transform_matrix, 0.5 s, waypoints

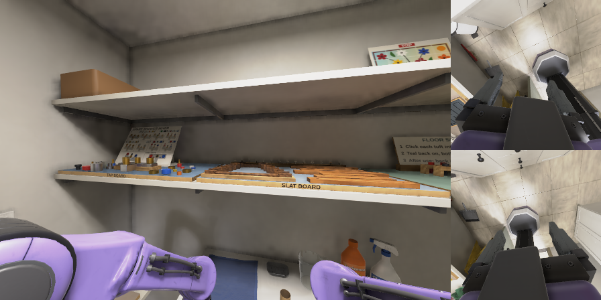R 452 -110 244, -1 0 -100, 0 -100 0, 94. L 461 181 195, 0 0 -100, -56 -83 0, 94. Base. Head 15 2. Camera 139 23 715, 97 26 -3, 26 -97 0
right matrix: 1.000 0.000 -0.007 0.452 0.000 -1.000 -0.001 -0.110 -0.007 0.001 -1.000 0.244; gripper: 0.094
left matrix: 0.826 -0.563 0.001 0.461 -0.563 -0.826 0.004 0.181 -0.001 -0.004 -1.000 0.195; gripper: 0.094
base: 0.000 0.000 0.000
head: 0.260 0.027

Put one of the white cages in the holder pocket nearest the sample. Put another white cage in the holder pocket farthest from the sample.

right matrix: 1.000 0.001 0.002 0.451 0.001 -1.000 0.001 -0.111 0.002 -0.001 -1.000 0.245
left matrix: 0.826 -0.563 -0.001 0.459 -0.563 -0.826 0.001 0.181 -0.001 0.000 -1.000 0.195
base: 0.061 0.000 0.000
